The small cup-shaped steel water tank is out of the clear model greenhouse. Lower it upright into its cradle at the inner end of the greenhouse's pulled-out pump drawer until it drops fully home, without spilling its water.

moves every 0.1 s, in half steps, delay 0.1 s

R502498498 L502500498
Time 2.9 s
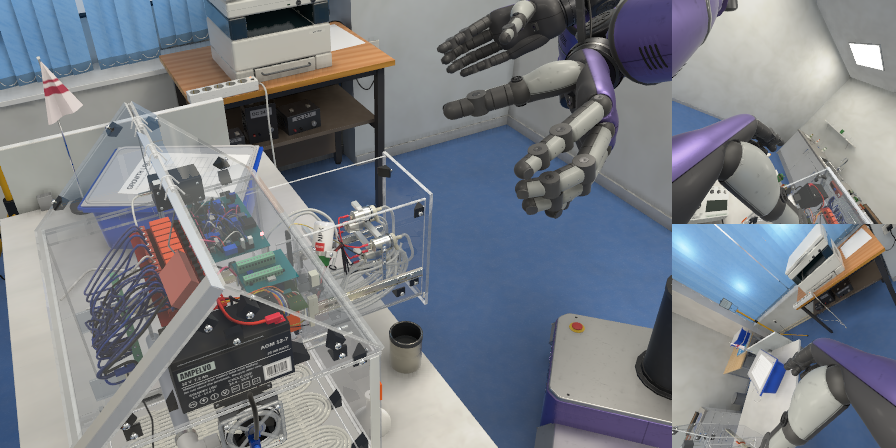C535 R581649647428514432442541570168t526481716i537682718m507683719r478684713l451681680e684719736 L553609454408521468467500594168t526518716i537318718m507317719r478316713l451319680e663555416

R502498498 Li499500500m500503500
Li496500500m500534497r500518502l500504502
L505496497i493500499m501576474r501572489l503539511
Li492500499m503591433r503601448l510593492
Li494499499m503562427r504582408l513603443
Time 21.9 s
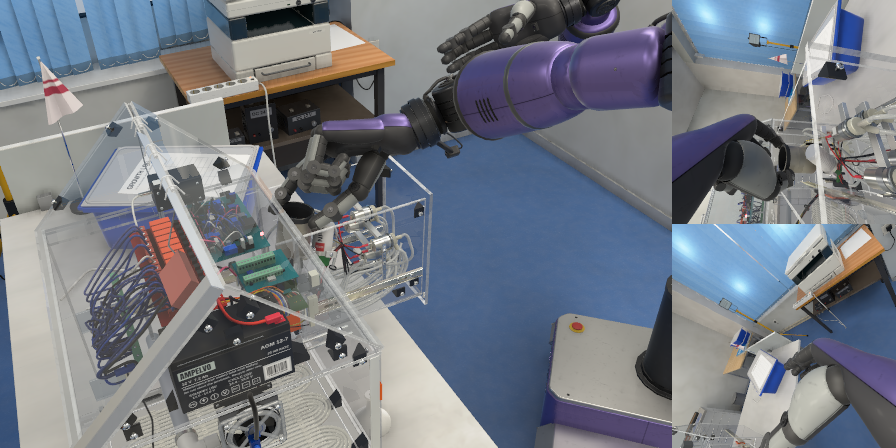C535 R581649647428515432442541570168t526481716i537682718m507683719r478684713l451681680e684719736 L486673499452567443586522454013t530421714i538335722m510429612r483434603l463434595e616574432

L493524492508498492500
L495520495508498492500
L497518497508500493500
L498518498508500493500
L500520498508500493500
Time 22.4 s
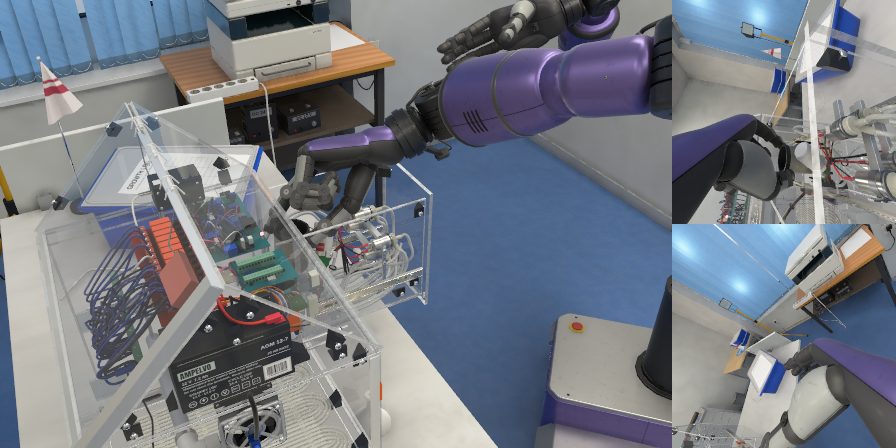C535 R581649647428514432442541570168t526481716i537682718m507683719r478684713l451681680e685719736 L484682498461575447589516457013t530421714i538335722m510429612r483434603l463434595e613577432

L500520498505500495500
L500518498505500497500
L502518500
L502516498502498500500
L502514498
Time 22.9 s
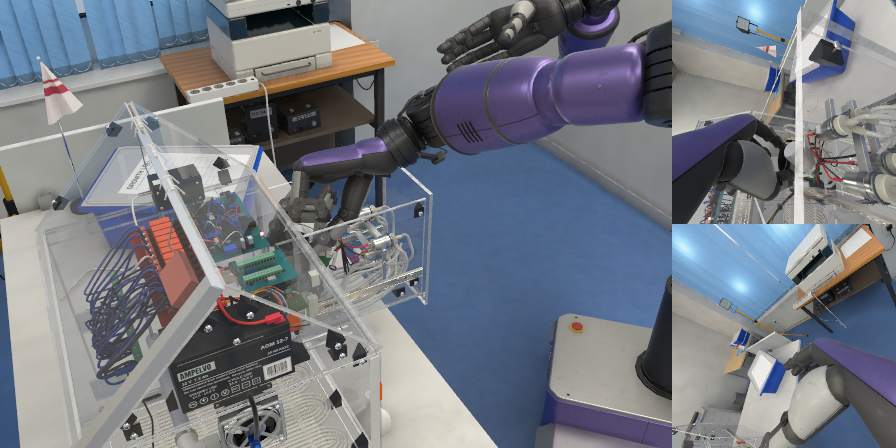C535 R581649647428514432442541570168t526481716i537682718m507683719r478684713l451681680e685719736 L483688498464578449590513458013t530421714i538335722m510429612r483434603l463434595e612578432

L502508500502500500500
hold
hold
hold
hold
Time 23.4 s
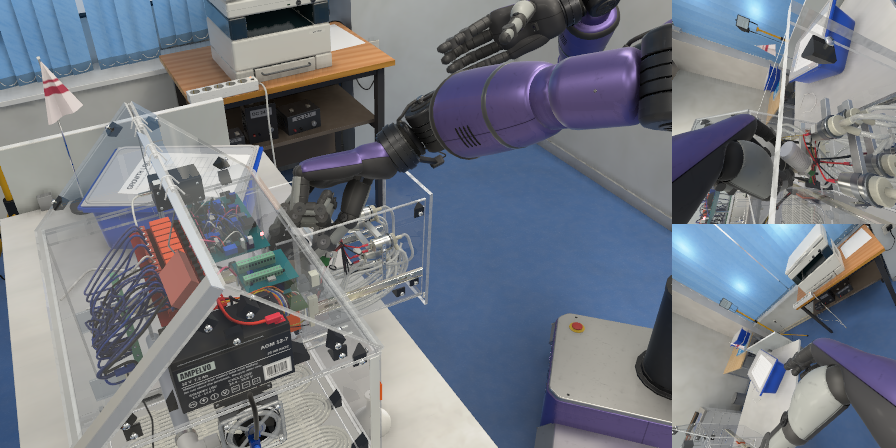C535 R581649647428514432442541570168t526481716i537682718m507683719r478684713l451681680e685719736 L483690498465579449590514458013t530421714i538335722m510429612r483434603l463434595e611579433

Lt499498500i500501501
Lt498495499i499504501
Lt498493498
Lt499490496i499504501
Lt501490496i499504501
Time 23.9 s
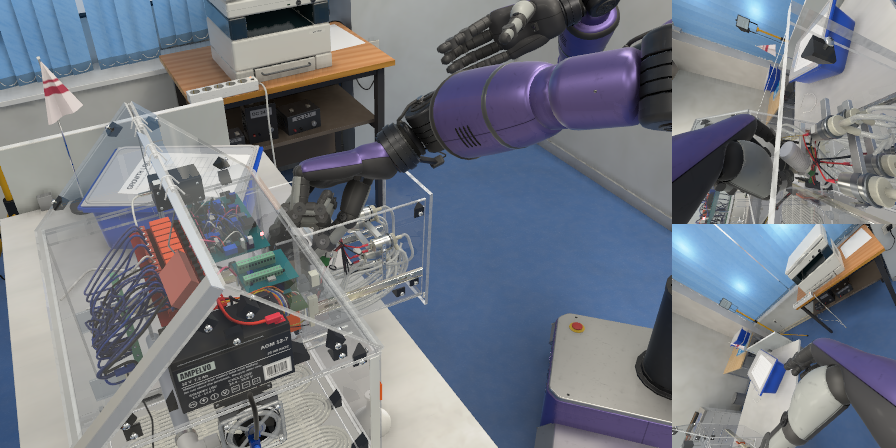C535 R581649647428514432442541570168t526481716i537682718m507683719r478684713l451681680e685719736 L483690498465579449590514458013t527420714i538334722m510429612r483434603l463434595e611580433

Lt502491496i499504501
hold
hold
hold
Lt500523507i501497499
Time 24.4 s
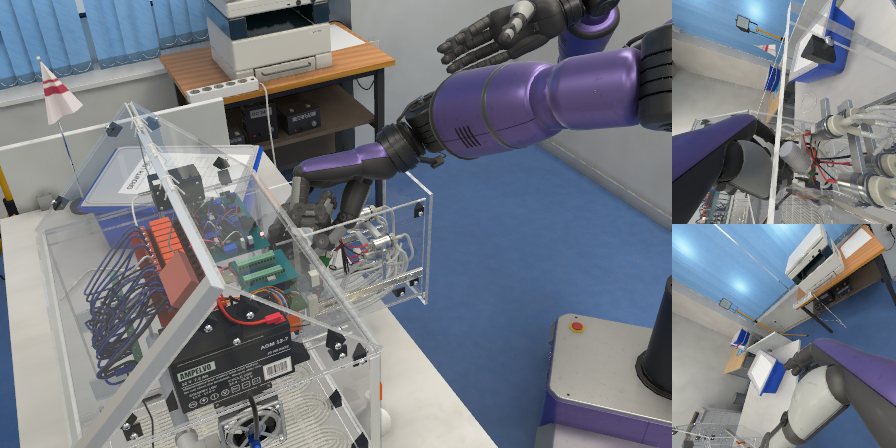C535 R581649647428514432442541570168t526481716i537682718m507683719r478684713l451681680e685719736 L483690498465579449590514458012t528418713i538331722m510429612r483434603l463434595e611580433

Lt502527508
Lt502527507i502498500
Lt499502501i500497500
Lt497490498i498498499
L503500497498500500500t495484496i498495498
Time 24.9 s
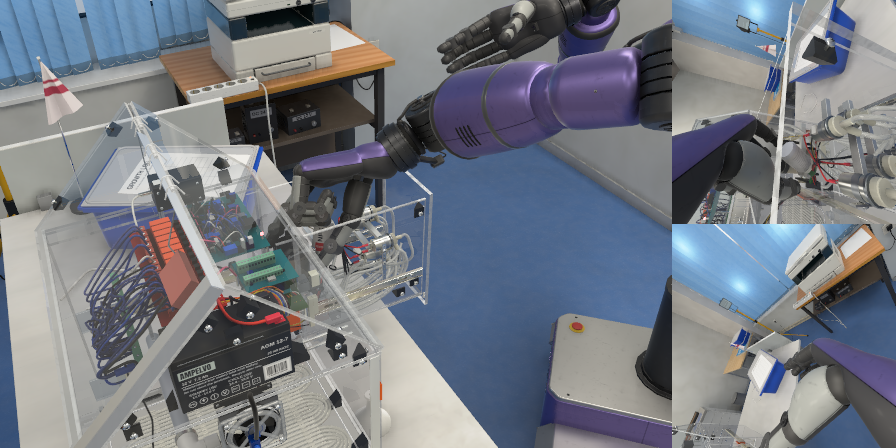C535 R581649647428514432442541570168t526481716i537682718m507683719r478684713l451681680e685719736 L483690498464579449590514458038t529442720i539327721m510429612r483434603l463434595e611579433

Lt498491497
Lt500495498i500500499
Lt501497499i499501500
Li499501500
hold
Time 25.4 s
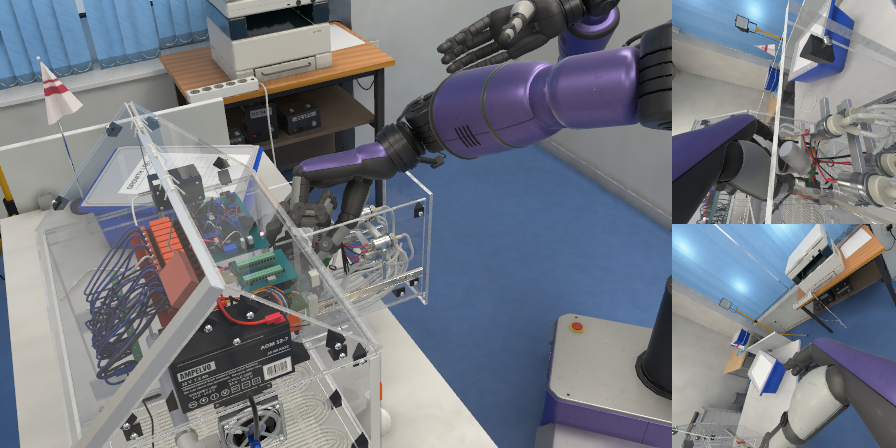C535 R581649647428514432442541570168t526481716i537682718m507683719r478684713l451681680e685719736 L483690498465578449590513458026t526429717i537325720m510429612r483434603l463434595e611579433

Li500501500
L502494498
L504482499t500501500
L504466499500500502500
L508452500496502507500
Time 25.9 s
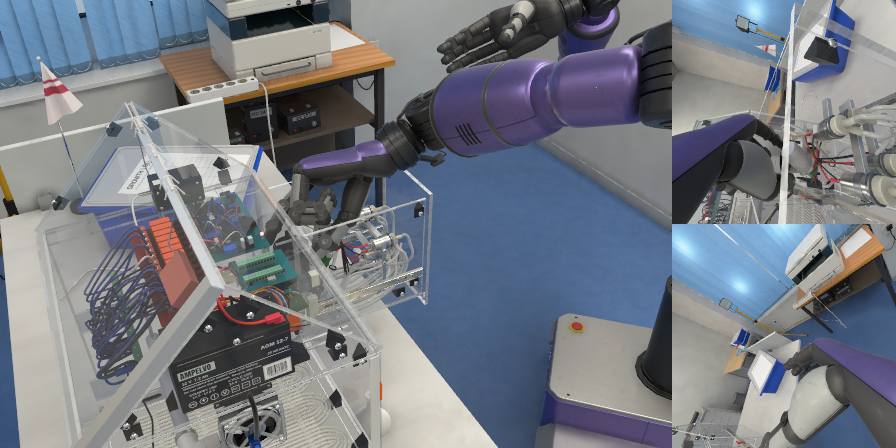C535 R581649647428514432442541570168t526481716i537682718m507683719r478684713l451681680e685719736 L483687498464578449590514458025t527429716i536326720m510429612r483434603l463434595e612578433

L512446501493502513500
L518442504488504516500
L523438509486504515500
L527426518490504508500
L528414523496504501500
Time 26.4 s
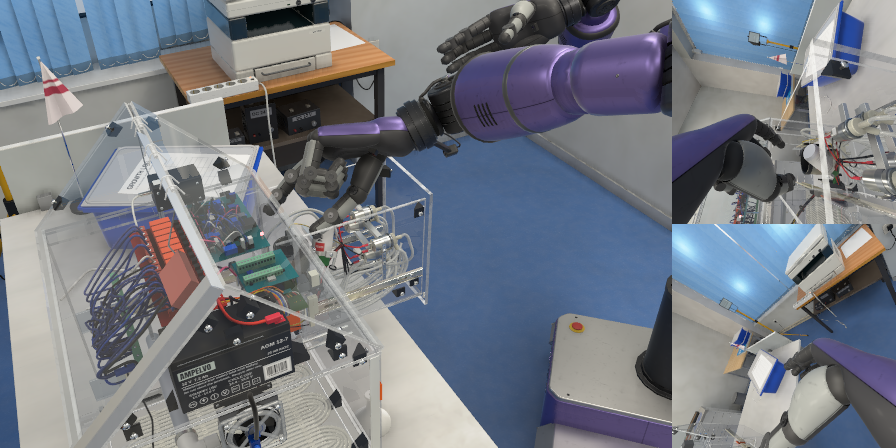C535 R581649647428514432442541570168t526481716i537682718m507683719r478684713l451681680e685719736 L487670501452569445585522453025t527429716i536326720m510429612r483434603l463434595e618574430

L526398522504500491500
L529390517510494484500i500499500
L544396506510494482500
L563412493509494486500
L573430477506496491500
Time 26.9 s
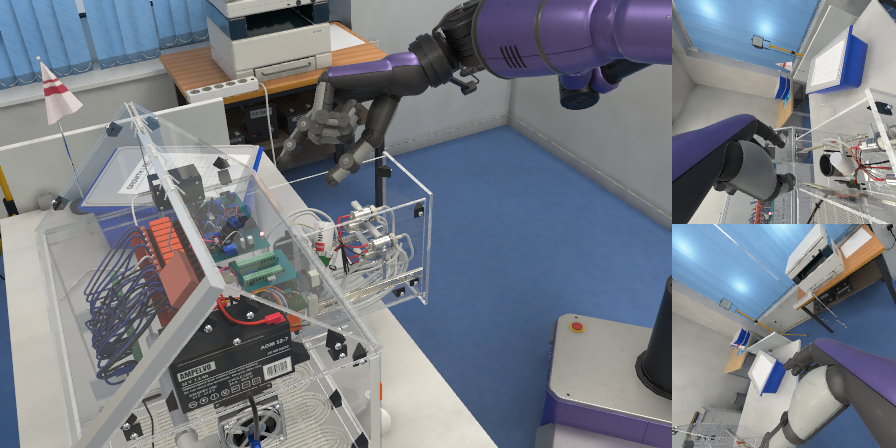C535 R581649647428514432441541570168t526481716i537682718m507683719r478684713l451681680e685719736 L496648505460576449587516454025t527429716i537326720m510429612r483434603l463434595e628564429

L572446469504498493500
L557464474
L537476482499496494500
L519490490
L507496495
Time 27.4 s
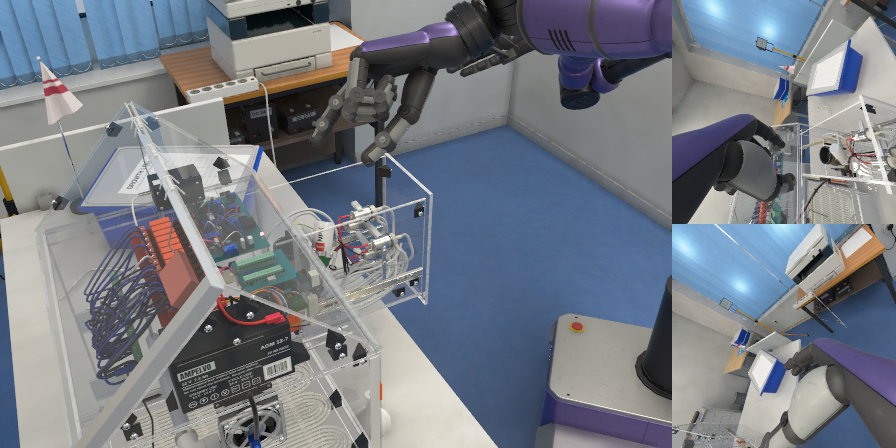C535 R581649647428514432442541570168t526481716i537682718m507683719r478684713l451681680e685719736 L511637500462579452588514455025t527429716i537326720m510429612r483434603l463434595e641565418

hold
hold
hold
hold
hold
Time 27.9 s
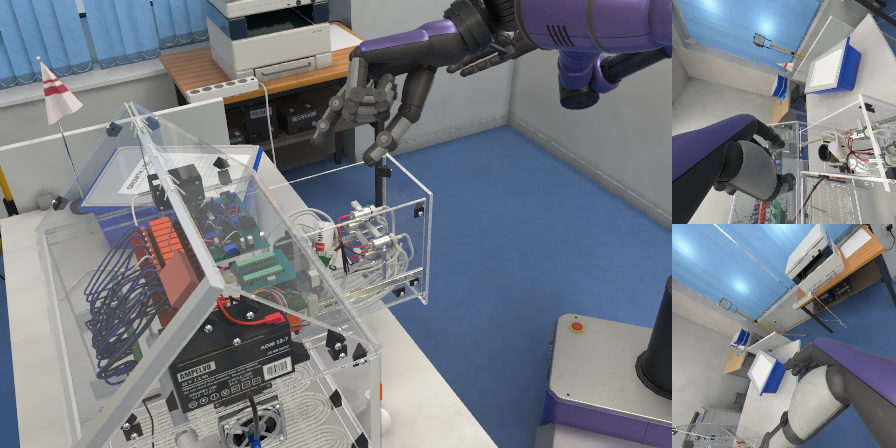C535 R581649647428514432442541570168t526481716i537682718m507683719r478684713l451681680e685719736 L511637499464579451589513456025t527429716i537326720m510429612r483434603l463434595e641563420

hold
hold
hold
hold
hold
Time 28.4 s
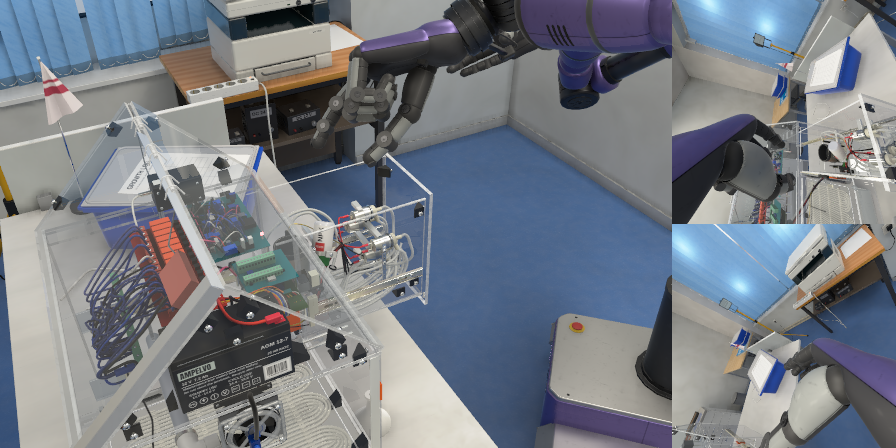C535 R581649647428514432442541570168t526481716i537682718m507683719r478684713l451681680e685719736 L511637499464579451589513456025t527429716i537326720m510429612r483434603l463434595e641563420

hold
hold
hold
hold
hold
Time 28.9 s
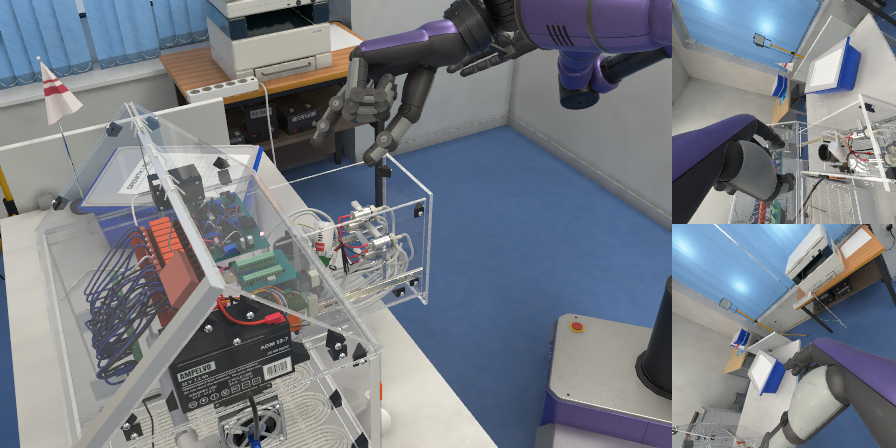C535 R581649647428514432442541570168t526481716i537682718m507683719r478684713l451681680e685719736 L511637499464579451589513456025t527429716i537326720m510429612r483434603l463434595e641563420

done
